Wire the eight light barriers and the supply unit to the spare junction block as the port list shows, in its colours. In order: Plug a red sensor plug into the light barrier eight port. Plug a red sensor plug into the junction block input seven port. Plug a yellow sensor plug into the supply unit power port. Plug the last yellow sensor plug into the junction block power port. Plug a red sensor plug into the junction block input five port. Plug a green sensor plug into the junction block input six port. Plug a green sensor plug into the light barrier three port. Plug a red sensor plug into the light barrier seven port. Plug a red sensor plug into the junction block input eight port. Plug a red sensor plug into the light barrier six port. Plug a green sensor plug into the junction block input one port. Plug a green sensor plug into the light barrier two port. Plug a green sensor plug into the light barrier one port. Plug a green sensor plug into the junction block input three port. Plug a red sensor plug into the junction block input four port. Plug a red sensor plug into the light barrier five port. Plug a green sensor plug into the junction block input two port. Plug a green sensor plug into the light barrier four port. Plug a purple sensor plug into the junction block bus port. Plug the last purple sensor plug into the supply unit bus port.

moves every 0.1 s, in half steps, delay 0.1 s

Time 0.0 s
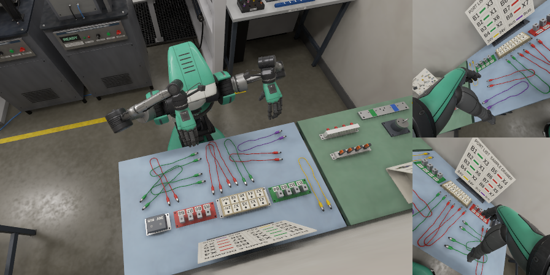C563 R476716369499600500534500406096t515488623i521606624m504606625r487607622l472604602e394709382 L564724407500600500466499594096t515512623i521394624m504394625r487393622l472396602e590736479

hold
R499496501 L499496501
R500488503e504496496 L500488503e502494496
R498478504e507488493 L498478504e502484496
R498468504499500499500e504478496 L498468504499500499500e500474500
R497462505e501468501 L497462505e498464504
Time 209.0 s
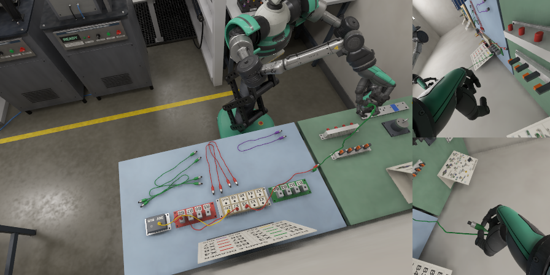C563 R624652353493574433599501490001t518537606i518561607m506545562r490543556l478542551e534661404 L699741403516517403599500516015t517474606i518433607m506457574r490460566l479461560e681704524

B483465500
R490498501501498499500 B481459501
B480456501
R500500500 B479454501
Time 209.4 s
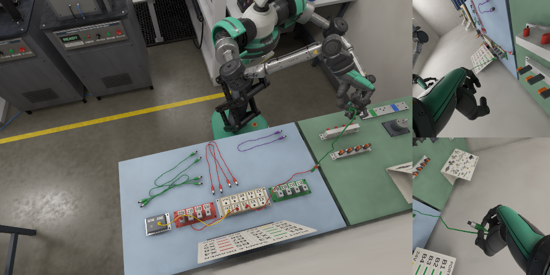C563 R605652349494575434600500491001t518537606i518561607m506545562r490543556l478542551e517661399 L680741399516517403599500517015t517474606i518433607m506457574r490460566l479461560e664704520

B478455501
B479456501
B481459501
B483464501
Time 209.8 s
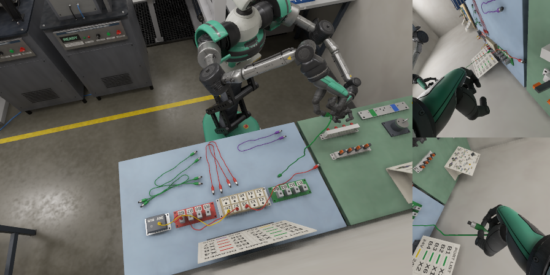C563 R585652344494575434600500491001t518537606i518561607m506545562r490543556l478542551e498661394 L661740394517517403599500517015t517474606i518433607m506457574r490460566l479461560e645704516

B485471501
B489478500
B493486500
hold
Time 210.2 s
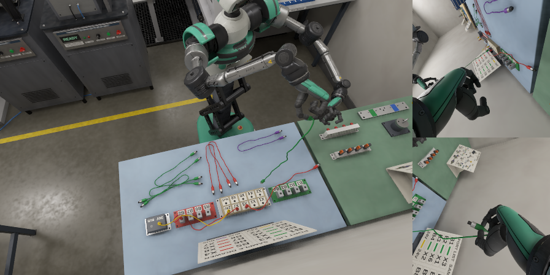C563 R575652341494575434600500491001t518537606i518561607m506545562r490543556l478542551e488661392 L650740392517517403599499517015t517474606i518433607m506457574r490460566l479461560e634704513

hold
hold
hold
hold
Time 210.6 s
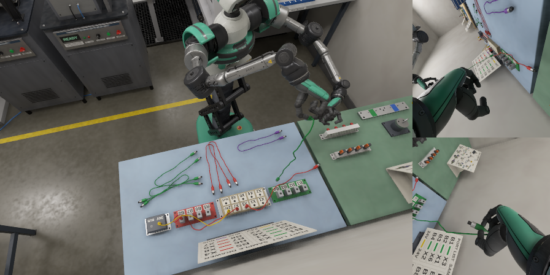C563 R576652342494575434600500491001t518537606i518561607m506545562r490543556l478542551e487661392 L651741392517517403599500517015t517474606i518433607m506457574r490460566l479461560e634704514

hold
hold
hold
hold
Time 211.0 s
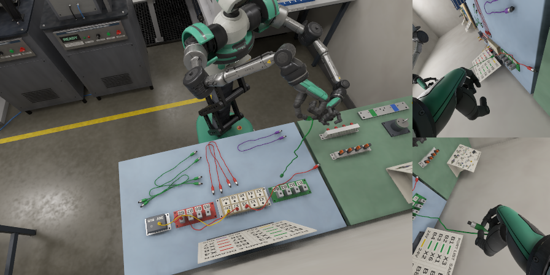C563 R575652341494575434600500491001t518537606i518561607m506545562r490543556l478542551e487661392 L650741392517517403599500517015t517474606i518433607m506457574r490460566l479461560e634704513

hold
hold
hold
hold
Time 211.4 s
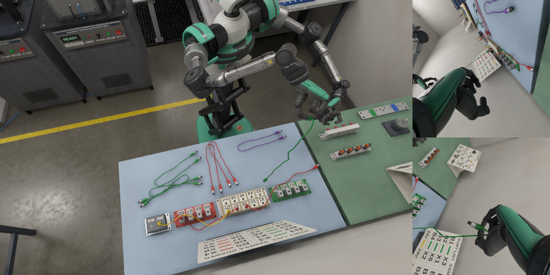C563 R576652341494575434600500491001t518537606i518561607m506545562r490543556l478542551e487661392 L651741392517517403599500517015t517474606i518433607m506457574r490460566l479461560e634704513

hold
hold
hold
hold
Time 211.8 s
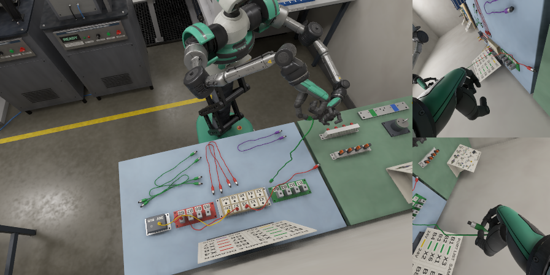C563 R576652341494575434600500491001t518537606i518561607m506545562r490543556l478542551e487661392 L651741392517517403599500517015t517474606i518433607m506457574r490460566l479461560e634704513

hold
hold
hold
R497500505 L490498495
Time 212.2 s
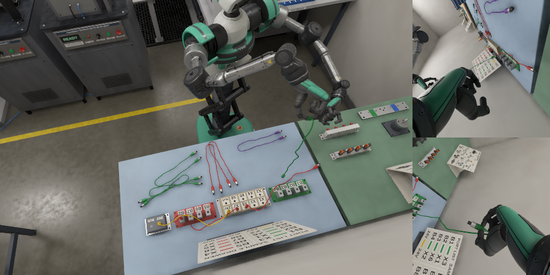C563 R576652341494575434600500491001t518537606i518561607m506545562r490543556l478542551e487661392 L651741392517517403599500517015t517474606i518433607m506457574r490460566l479461560e634704513

R495504510 L478496487
R490508519 L457494476500498500500
R486512526497500500500 L438492467500496500500
R483514534 L417490456
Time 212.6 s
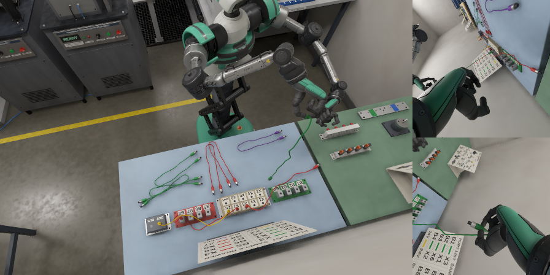C563 R574654345494574433600500491001t518537606i518561607m506545562r490543556l478542551e484662391 L643740387518518403598500518015t517474606i518433607m506457574r490460566l479461560e634704513

R481516539497500500500 L405488448500496500500
R481518539499500501500 L401488444499496501500
R481518539499500501500 L400488445499496501500
R481518539499500501500 L400488445500496500500
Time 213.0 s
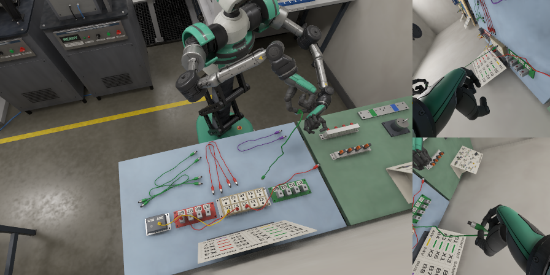C563 R570657353494573431600500491001t518537606i518561607m506545562r490543556l478542551e478665391 L623738376521517404598501521015t517474606i518433607m506457574r490460566l479461560e631706507

R481518539497500500500 L402486445500496500500
R481518539497500500500 L413488451500496500500
R482518540499500501500 L427490461499496499500
R484520539499502501500 L449492473
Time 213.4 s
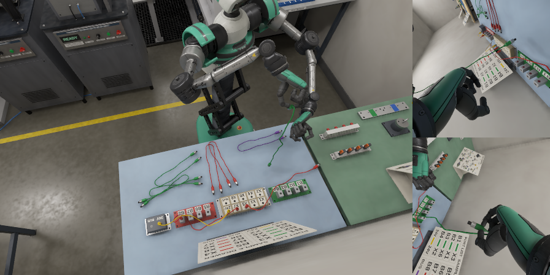C563 R566661361494571430600500491001t518537606i518561607m506545562r490543556l478542551e473667391 L605736365524517404597500524015t517474606i518433607m506457574r490460566l479461560e626707498

R485528535497502503500 L467496484
R486548523496500501500e466514504 L485498492
R485568508496500501500
R482590486494500500500
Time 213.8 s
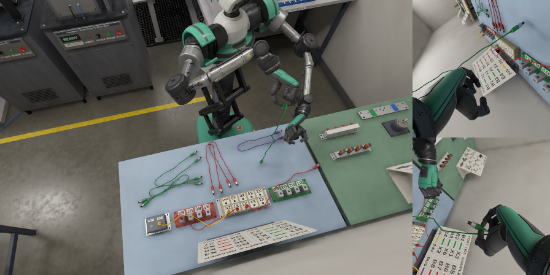C563 R563671366493569428600500491001t518537606i518561607m506545562r490543556l478542551e466670391 L601735363524517404597500524015t517474606i518433607m506457574r490460566l479461560e624707495

R479602465493500501500
R473606443493500501500
R469602429493500501500
R465598422491500502500
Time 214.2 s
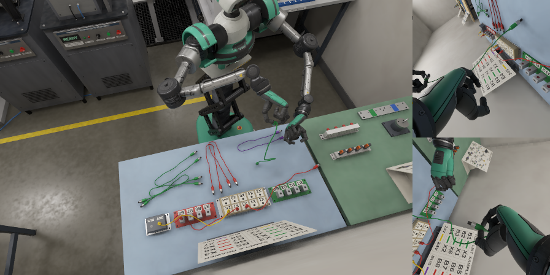C563 R558692355493565424600500491001t518537606i518561607m506545562r490543556l478542551e455679394 L601735363524517404597500524015t517474606i518433607m506457574r490460566l479461560e624707495

R462596419490500501500
R461594417492500500500
R458594417492500500500
R456596421490500501500e475512514
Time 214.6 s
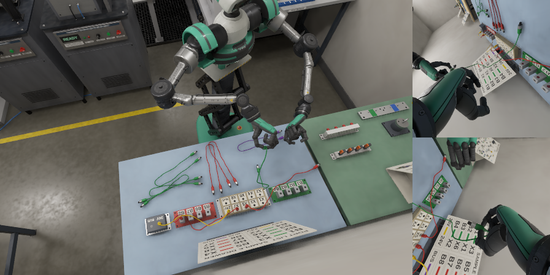C563 R550712338492560421600500490001t518537606i518561607m506545562r490543556l478542551e448684398 L601735363524517404597500524015t517474606i518433607m506457574r490460566l479461560e624707495

R456600427490500501500
R456602432492500500500
R457608440493500501500
R463612447492500500500
